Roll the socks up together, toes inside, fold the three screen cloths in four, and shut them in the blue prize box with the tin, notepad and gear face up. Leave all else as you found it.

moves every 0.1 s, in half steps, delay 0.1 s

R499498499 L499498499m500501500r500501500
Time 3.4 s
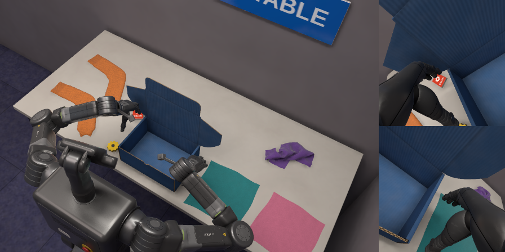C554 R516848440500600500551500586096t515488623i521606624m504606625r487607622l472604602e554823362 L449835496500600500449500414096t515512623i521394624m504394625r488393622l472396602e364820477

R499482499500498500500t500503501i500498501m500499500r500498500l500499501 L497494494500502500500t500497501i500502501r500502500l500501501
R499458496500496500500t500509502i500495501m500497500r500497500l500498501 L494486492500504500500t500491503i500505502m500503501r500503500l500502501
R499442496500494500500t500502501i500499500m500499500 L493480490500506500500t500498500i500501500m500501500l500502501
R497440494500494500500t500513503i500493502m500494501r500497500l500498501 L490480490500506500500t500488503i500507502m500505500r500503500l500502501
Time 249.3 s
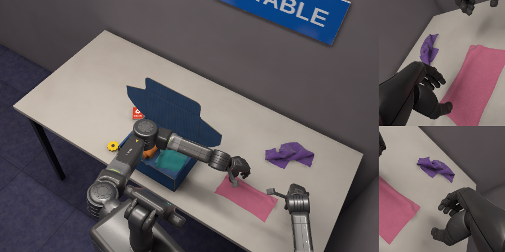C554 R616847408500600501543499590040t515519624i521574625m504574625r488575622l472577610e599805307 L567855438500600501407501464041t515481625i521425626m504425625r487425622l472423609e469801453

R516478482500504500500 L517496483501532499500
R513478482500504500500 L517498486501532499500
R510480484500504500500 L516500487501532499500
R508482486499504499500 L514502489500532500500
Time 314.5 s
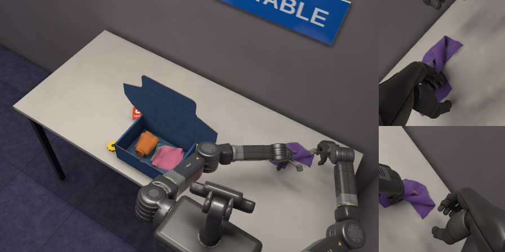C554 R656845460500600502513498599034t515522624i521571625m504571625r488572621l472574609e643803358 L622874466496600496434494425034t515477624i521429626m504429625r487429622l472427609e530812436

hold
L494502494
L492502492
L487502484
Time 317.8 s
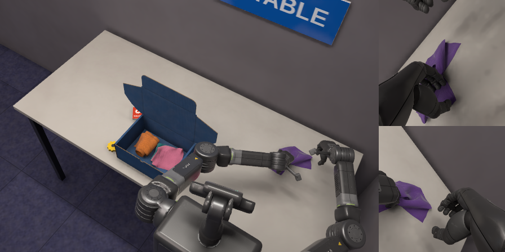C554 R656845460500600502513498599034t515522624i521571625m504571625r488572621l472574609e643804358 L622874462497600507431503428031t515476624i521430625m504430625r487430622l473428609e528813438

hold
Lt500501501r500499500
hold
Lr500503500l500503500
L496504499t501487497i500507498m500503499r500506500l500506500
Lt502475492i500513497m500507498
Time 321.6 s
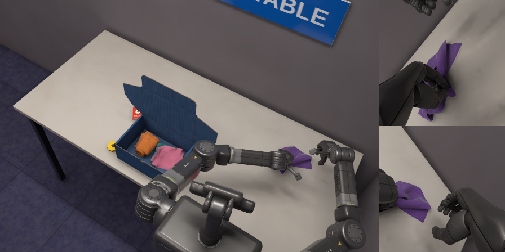C554 R656845460500600502513498599034t515522624i521571625m504571625r488572621l472574609e643804358 L621872462497600507431503427000t516451621i524443625m504445624r487448622l473446609e526812439

L496472496
L496478499
L496488499m501507497
hold
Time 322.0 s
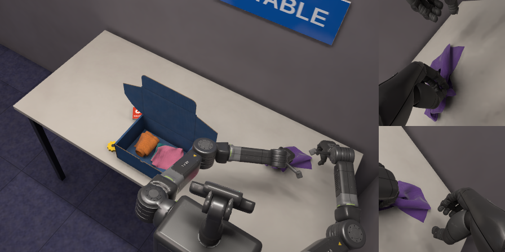C554 R656845460500600502513498599034t515522624i521571625m504571625r488572621l472574609e643804358 L621868462497600507431503428000t516451621i524443625m503445624r487448622l473446609e526811440

hold
R497500500l500499500 Lt503478488r500501500l500501500
R499512507500502500500 L494496500497502497500
R500528514r500499500 L493496501494502494500
R501536518501504499500t500505499i500498500m500499500 L492496503493502493500
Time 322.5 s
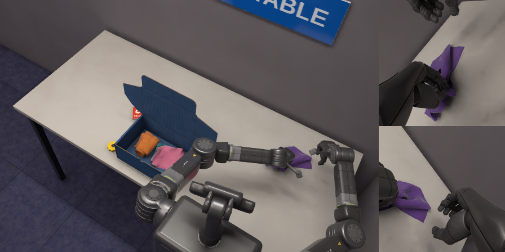C554 R656847461500600502514498599034t515522624i521571625m504571625r488572621l472574609e641805359 L621867462498600505431503428000t516451621i524443625m503445625r487449622l473447609e524811441

R501538518501504499500t500501500i500501500m501500500l500499500 L494496500493502493500
R501540516501504499500t500504500i500498500m500499500 L492496500493502493500
R500540514500504500500t500499500i501500500m500500501 L493496499493504493500
R499540513501504499500t500504500i500497500m500499500 L494496500493504493500
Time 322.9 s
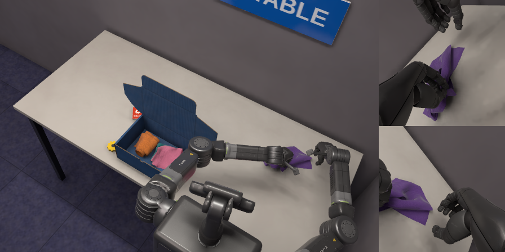C554 R657856465500600502516497599030t515525624i521570625m504571625r488571621l472573609e637808363 L620867462503600500430502429000t516451621i524443625m503445625r487449622l473447609e521812443

R496544513501504499500t500498500i499500500 L496496501493502493500
R496550510i499500500
R496552510i500501500
R493550507
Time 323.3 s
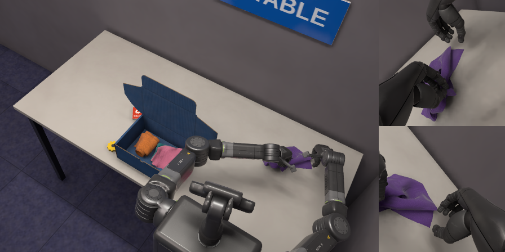C554 R657866467501600503518497598031t515524624i520569625m504570625r488571621l472573609e633812367 L620867462507600497429502430000t516451621i524443625m503445625r487449622l473447609e519813443

R494540508
R497522514
R497508517
R499498516
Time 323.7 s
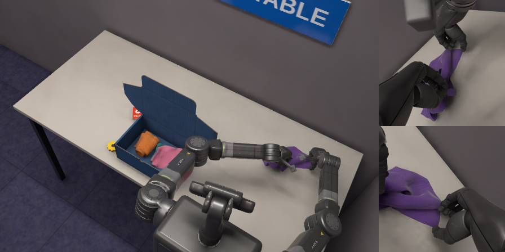C554 R656874470501600503518497598031t515523624i521570625m504570625r488571621l472573609e627813373 L620867462506600497429502430000t516451621i524443625m503445625r487449622l473447609e519813443

R500496511
R500498506
R497502500
R497504497
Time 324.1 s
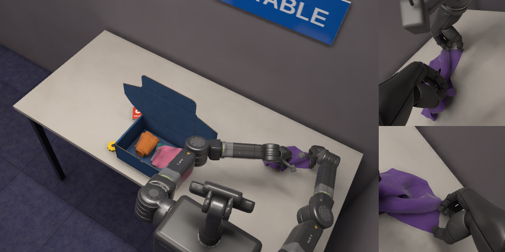C554 R657874473501600503518497598031t515523624i521570625m504570625r488571621l472573609e622811377 L619867462506600497429502430000t516451621i524443625m503445625r487449622l473447609e519813443

R497506497
R496504496500500500500
R496504496
hold
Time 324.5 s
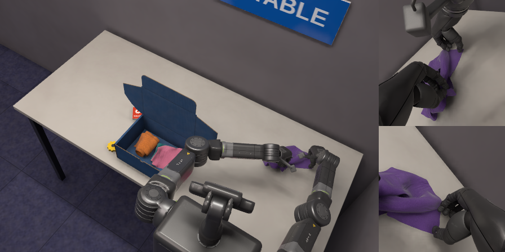C554 R657874473501600503518497598032t514523624i521570625m504570625r488571621l472573609e621811378 L619867462507600497429502430000t516451621i524443625m503445625r487449622l473447609e519813443

Rt501501501
hold
R496500496
R496496496
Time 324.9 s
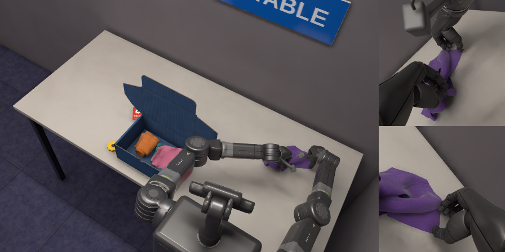C554 R657874473501600503519497598031t515524625i521570625m504570625r488571621l472573609e621811378 L619867462507600497429502430000t516451621i524443625m503445625r487449622l473447609e519813443

R494494497503500500500
R490494499
R490498499
R493504499
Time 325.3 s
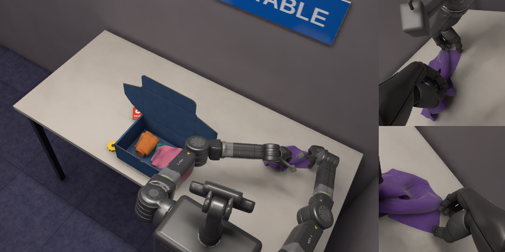C554 R656874473501600504518496598030t515524625i521570625m504570625r488571621l472573609e624812376 L620867462506600497429502430000t516451621i524443625m503445625r487449622l473447609e519813443

R496504499t500499499
hold
hold
R497504497
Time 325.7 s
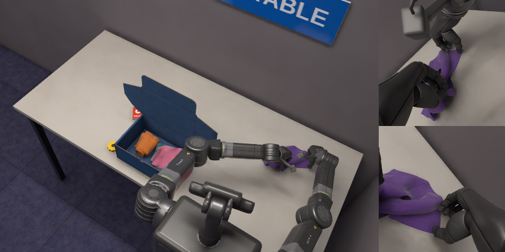C554 R656874473501600504518496598031t514524624i521570625m504570625r488571621l472573609e622812377 L619867462507600497429502430000t516451621i524443625m503445625r487449622l473447609e519813443

Rt501501500i500498500m500497500r500498500l500497500
Rt501505500i500497500m500499500r500494500l500494500
Rt502518496i500491498m500496499
Rt503530490i500485495m500493497r500495500l500496500
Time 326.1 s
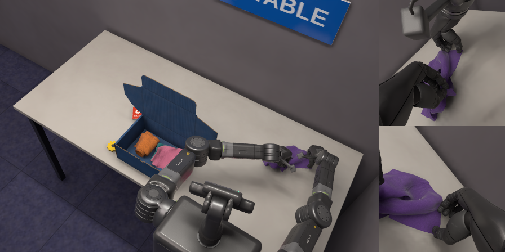C554 R656874473501600504518496598027t515526624i521567625m504568625r488567621l472569609e622812377 L619867462507600497429502430000t516451621i524443625m503445625r487449622l473447609e519813443

Rt503529489i499485495m500491497r500496500l500497500
Ri499489497m500492498r500496500l500496500
Rt502511495r500496500l501496500
Rt503511495i500488496m500495499r500496500l501496500
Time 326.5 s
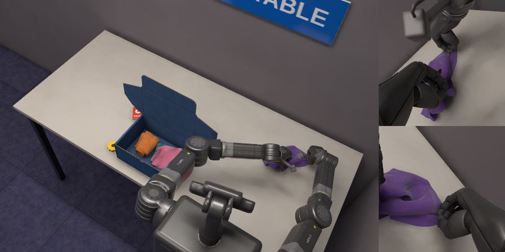C554 R655875473500600504518496598000t515548617i520559623m504559622r488562621l472564609e622812377 L619867462506600497429502430000t516451621i524443625m503445625r487449622l473447609e519813443

Rt503511495i500487495m500495499r500496500l500496500
Rt503512494i500486495m500495499r500497500l500496500
Rt503513494i499485495r500497500
R496498496m500497500l500498500
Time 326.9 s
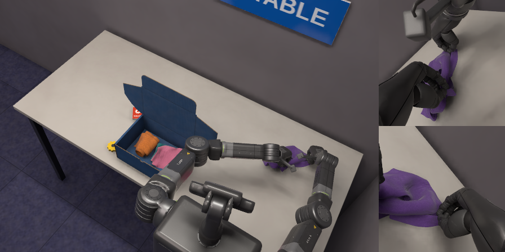C554 R656875473501600504518496598000t516550617i521558624m504554622r488557622l472559609e622812377 L619867462506600497429502430000t516451621i524443625m503445625r487449622l473447609e519813443

Rt503512495i499485495m500497500r500498500l500498500
Rt503513494i499484494m500496499r500497500l500497500
Rt503514494i499484494m501495499
Rt503514493i498483493r500497500l500497500
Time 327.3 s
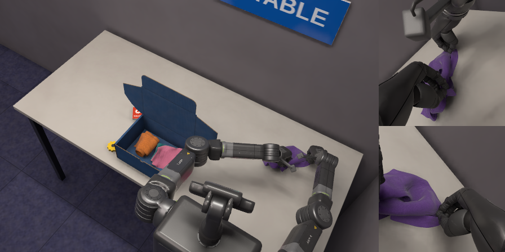C554 R655875473501600504519496598000t515552618i521556625m504554623r488554622l472556609e623812377 L619867462506600497429502430000t516451621i524443625m503445625r487449622l473447609e519813443

Rm501494498
Rt504515492i499482492r500498500l500498500
Rt504515492
Rr500499500
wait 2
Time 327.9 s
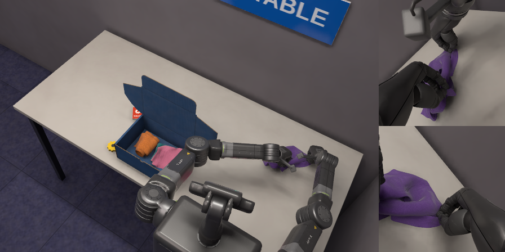C554 R655875473501600504518496598000t514552618i519557625m505553624r488551622l472553609e623812377 L619867462506600497429502430000t516451621i524443625m503445625r487449622l473447609e519813443

R499490493
R499482487
R499474484
R496470484
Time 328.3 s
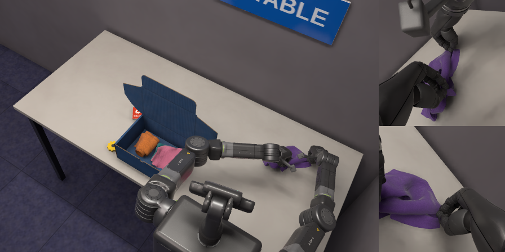C554 R656872472501600504518496598000t515552618i519556625m505553624r488551622l472553609e627813373 L620867462506600496429502430000t516451621i524443625m503445625r487449622l473447609e519813443

R497470486e525490480
R497474486
R497482492t500490506i502496500m499498502r500496500l500496500
R496492496r499500500l500500501
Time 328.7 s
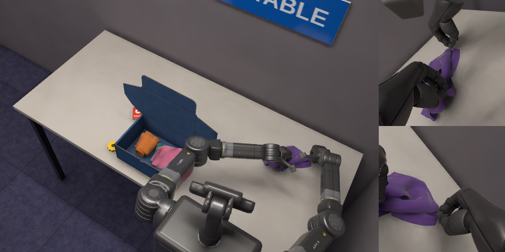C554 R656868469501600504519496598000t515551619i520557625m504553624r488550622l472552609e632812368 L620867462506600497429502430000t516451621i524443625m503445625r487449622l473447609e519813443

Rt500492505i501495500m500498501r500501500l500501500
Rt501499501i499495498m500498499
Rt501508497i499493497m500496498
Rt501502499i500497499m500498499
hold
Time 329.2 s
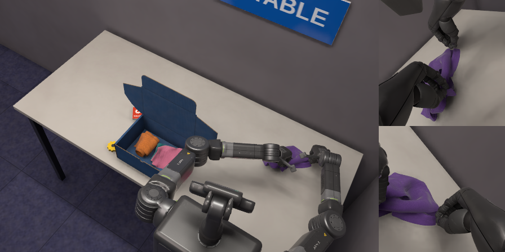C554 R655868469501600504518496598000t515544623i521554626m504550625r488551622l472553609e632812368 L620867462506600497429502430000t516451621i524443625m503445625r487449622l473447609e519813443

hold
R496504496497502500500t500501500i499498499m501500500r500501500l500501500
R493516493497506500500t500499500m500501500r500502500
R492522494496506501500t500492501i500505500m500508500r500508500l500507500
R493520496496506501500t500490501i500506500m500509501r500508500l501507500
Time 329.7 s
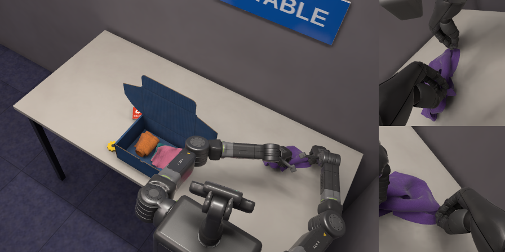C554 R655870469500600502521498598000t515543624i521554625m504551625r488552622l472554609e631813369 L619867462506600497429502430000t516451621i524443625m503445625r487449622l473447609e519813443

R494514497496506501500i500506500m500508500r500507500l501508500
R494512497t500496500m500503500
R496508499l500502500
R496506499
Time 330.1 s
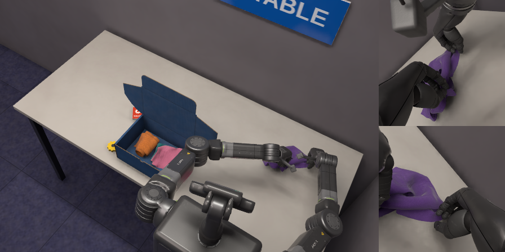C554 R654874468499600500524500597012t515534625i521560625m504560625r488561622l473563609e630813370 L619867462506600497429502430000t516451621i524443625m503445625r487449622l473447609e519813443

hold
hold
R499500496
R500500494
R501500487
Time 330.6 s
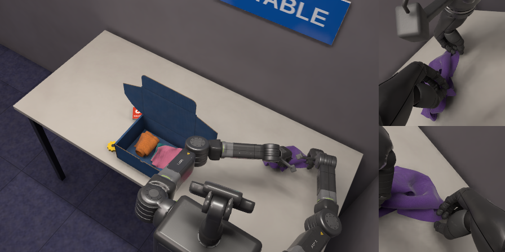C554 R654874468499600500524500597012t515533624i521560625m504560625r488561622l473563609e630814370 L619867462506600497429502430000t516451621i524443625m503445625r487449622l473447609e519813443

R506500480
R510500473
R510500470
R511500466
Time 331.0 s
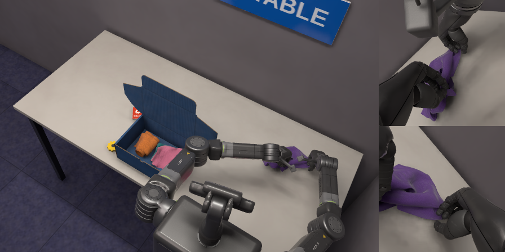C554 R656874465500600500524500597012t515533624i521560625m504560625r488561622l473563609e634815365 L619867462507600497429502430000t516451621i524443625m503445625r487449622l473447609e519813443

R513500465
R513500465
R513500465
R511500463i500500501
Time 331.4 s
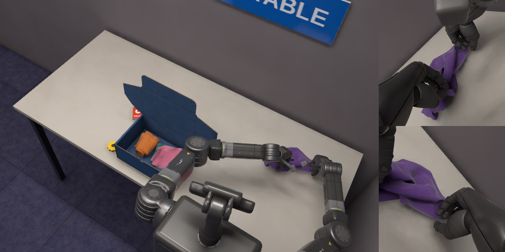C554 R658874458500600500524500597012t515533624i521560625m504560625r488561622l473563609e639816357 L619867462506600497429502430000t516451621i524443625m503445625r487449622l473447609e519813443

R510500465
R508500469
R507500473499500499500
R504502476
